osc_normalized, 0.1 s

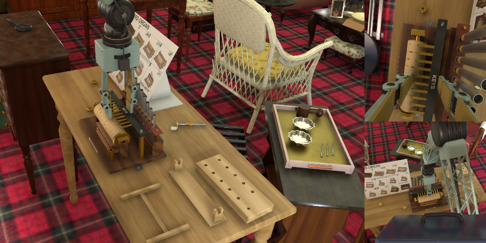R 710 40 915, 0 0 -100, 100 -1 0, 62. Camera 295 -1013 1648, 44 69 -57, 86 -50 7

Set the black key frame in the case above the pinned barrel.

[0.000, 0.000, 0.000, 0.000, 0.000, 0.000, 0.14]
